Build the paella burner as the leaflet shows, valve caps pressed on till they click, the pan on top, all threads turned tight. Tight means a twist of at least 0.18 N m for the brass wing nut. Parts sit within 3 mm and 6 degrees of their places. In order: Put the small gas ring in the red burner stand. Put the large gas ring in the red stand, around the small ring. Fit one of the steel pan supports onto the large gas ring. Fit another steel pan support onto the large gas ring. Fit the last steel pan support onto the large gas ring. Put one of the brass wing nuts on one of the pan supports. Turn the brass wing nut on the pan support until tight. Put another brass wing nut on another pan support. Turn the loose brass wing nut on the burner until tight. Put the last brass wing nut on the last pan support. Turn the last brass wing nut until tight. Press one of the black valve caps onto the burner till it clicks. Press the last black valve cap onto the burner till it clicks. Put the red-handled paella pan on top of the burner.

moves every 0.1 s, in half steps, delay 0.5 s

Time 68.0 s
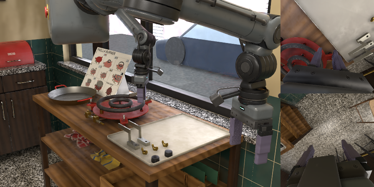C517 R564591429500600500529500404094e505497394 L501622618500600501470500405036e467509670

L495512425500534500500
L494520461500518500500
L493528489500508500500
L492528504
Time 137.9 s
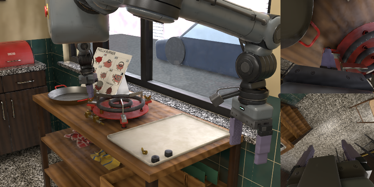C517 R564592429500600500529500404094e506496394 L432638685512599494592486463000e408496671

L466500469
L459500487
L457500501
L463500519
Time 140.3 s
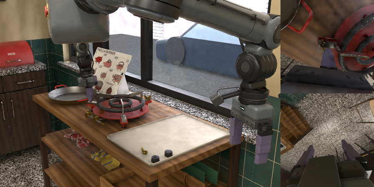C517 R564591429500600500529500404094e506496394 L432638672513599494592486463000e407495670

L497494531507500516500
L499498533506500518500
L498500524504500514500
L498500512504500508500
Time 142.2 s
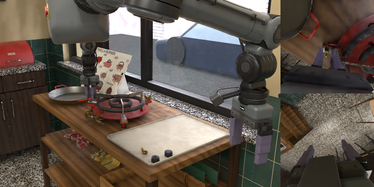C517 R564591429500600500529500404094e506496394 L431638679500600500593500462026e409497671

hold
L500500500
hold
hold
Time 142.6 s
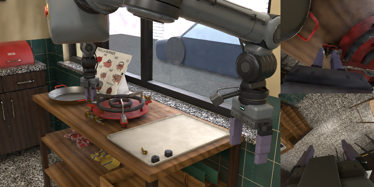C517 R564591429500600500529500404094e506496394 L431641679500600500593500462026e411498672

hold
L503500500500506500500
L503500500500536500500
L503500500501566498500
L503500500501580498500
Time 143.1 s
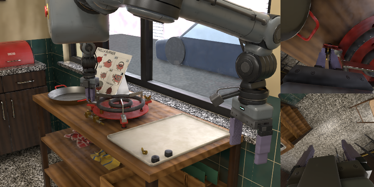C517 R564591429500600500529500404094e506496394 L431641679500600500593500462016e411498672

L503500500500582500500
L503500500498582499500
L503500500498582499500
L503500500500570500500
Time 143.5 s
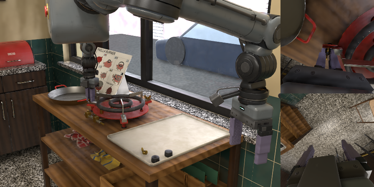C517 R564591429500600500529500404094e506496394 L431641679500600500584500446016e411498672

L501500498500558500500
L500500497500550500500
L500500497500550500500
L500500497500552500500
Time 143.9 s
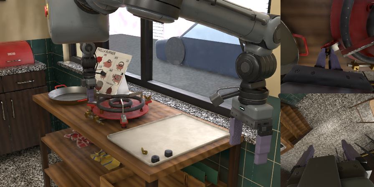C517 R564591429500600500529500404094e506496394 L431641679500600500537500407016e411498672

L498500499500548500500
L498500499500530500500
L498500499500512500500
hold
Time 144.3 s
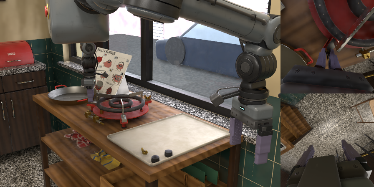C517 R564591429500600500529500404094e506496394 L431641679500600500489500401015e412498672

hold
L498500499500504500511
hold
hold
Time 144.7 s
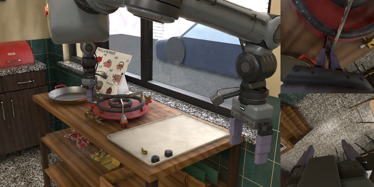C517 R564591429500600500529500404094e506496394 L431641679500600500468500405015e412498672

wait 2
L502500501
L502496501
L500492500
L500476500
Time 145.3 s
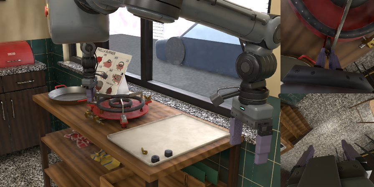C517 R564591429500600500529500404094e506496394 L431641679500600500468500405025e412498672

L502454501e465466489
L503440500500498500500e457460483
L504436493500494500500e457456480
L514444470500484500506
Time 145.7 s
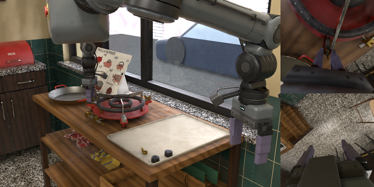C517 R564591429500600500529500404094e506496394 L431640679500600500467500406026e411497672

L532464443500468500500
L545482418498452499500
L554492402498442499500
L556498396499438502500
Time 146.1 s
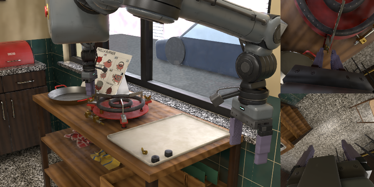C517 R564591429500600500529500404094e506496394 L432628678500600500469500405026e403489668

L559502393499438502500
L559502393500438500500
L557500394500436500500
L559500393500436500500
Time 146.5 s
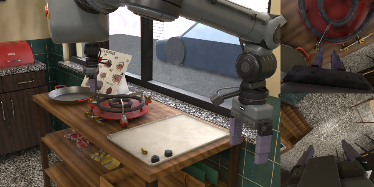C517 R564591429500600500529500404094e506496394 L439622664501600500496500400030e401487667

L560500394500436500500
L557500394500436500500
L555500400500438500500e618578499
L552500403499442502500e631576487
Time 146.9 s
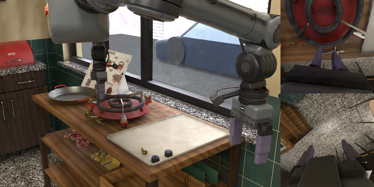C517 R564591429500600500529500404094e506496394 L453622638500600500547500412032e412498672

L553500406499442502500e631580468
L552500403500440500500e629582452
L553500399500440500500e633576434
L556500396499438502500e649552419
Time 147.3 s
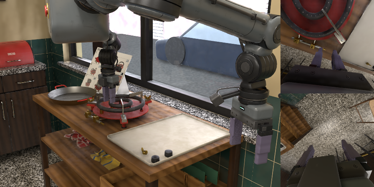C517 R564591429500600500529500404094e506496394 L465622614501600500582500443032e435515674

L557500394499436502500e662518403
L557498394500436500500e663488389
L557498394500436500500e648470379
L556502396500438503500e624462377
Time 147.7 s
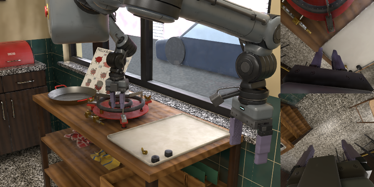C517 R564591429500600500529500404094e506496394 L477622593501600500599499483032e463532663

L551514407499448502500e583476392
L544528425500460500500e541506420
L534548447500476500500e512530445
L528562463e495540465
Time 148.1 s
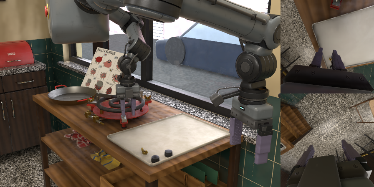C517 R564591429500600500529500404094e506496394 L490622570501600500595499530032e497531640

L523560475498498499500e484544479
L517552483
L511534491
L507516495
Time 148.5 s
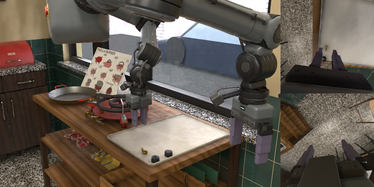C517 R564591429500600500529500404094e506496394 L499627554500600500582500557032e509529623

hold
L500502500
hold
hold
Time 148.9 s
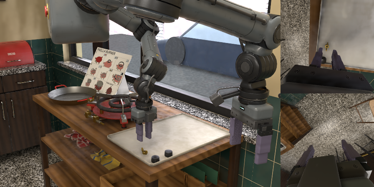C517 R564591429500600500529500404094e506496394 L503640549500600500581500559032e507538616

L498502499
L498508499
L497518500
L497528500500498500500
L497534500
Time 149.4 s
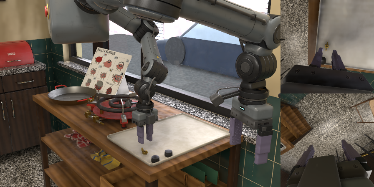C517 R564591429500600500529500404094e506496394 L504640548501600500581500559032e506539616

L497534500
L500532500
L500530500
L500522500
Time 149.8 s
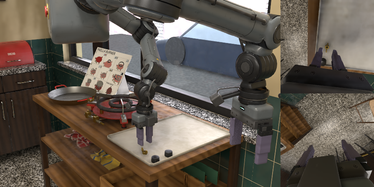C517 R564591429500600500529500404094e506496394 L503644548500600500581500559032e505541615

L500512500
L500506500
hold
hold
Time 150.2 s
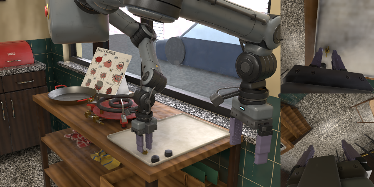C517 R564591429500600500529500404094e506496394 L503651548500600500580500559032e504544614

L500498500500498500468
hold
hold
hold
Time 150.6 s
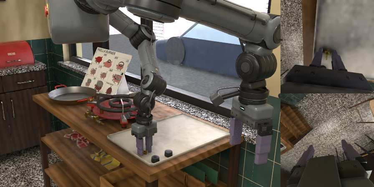C517 R564591429500600500529500404094e506496394 L503653548500600500581500559032e503545613

hold
hold
hold
hold
hold
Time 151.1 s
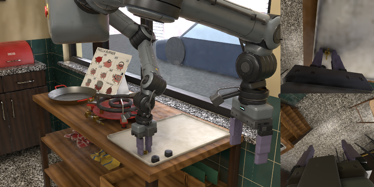C517 R564591429500600500529500404094e506496394 L503653548501600500580500560017e503545613

L500494500e507492498
L500486500
L502478501
L499472507
L494470516502498501500
L485472542502494501500
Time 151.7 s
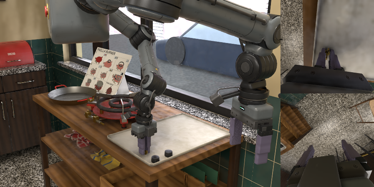C517 R564591429500600500529500404094e506496394 L503653548500600500580500560016e503545613

L475474570500490500500
L466476594499486502500e467472595
L461478606499482502500e457464605
L462478611500482500500e444460607
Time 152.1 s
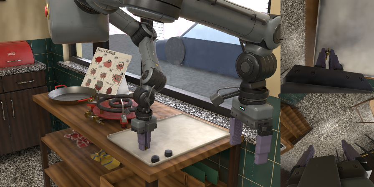C517 R564591429500600500529500404094e506496394 L502647550500600500580500561016e504542616

L459478612500484500500e432458603
L459478612500484500500e421454598
L460478610500482500500e409450593
L461478609500482500500e393454585
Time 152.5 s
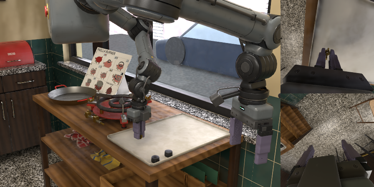C517 R564591429500600500529500404094e506496394 L496642569500600500573500568016e497536635

L462478604500484500500e375460575
L467484590500486500500
L475492568500490500500
L489502538500494500500
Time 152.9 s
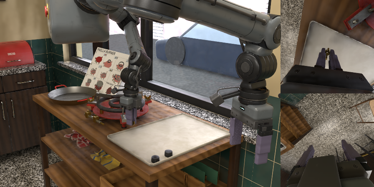C517 R564591429500600500529500404094e506496394 L488637591500600500565500576016e486529653

L496508515
L500510503
L502508501
L500506500
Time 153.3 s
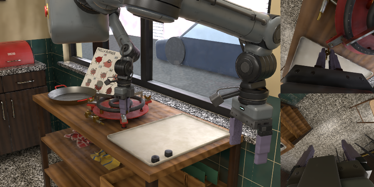C517 R564592429500600500529500404094e506496394 L480633613500600499555500584016e457518670

hold
hold
hold
hold
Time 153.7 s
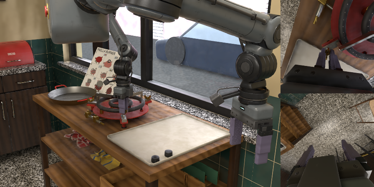C517 R564591429500600500529500404094e506496394 L480634615500600499554500584016e456518671

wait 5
L502504501
L502508501
L500508500
L500508500
L500508500
L500508500
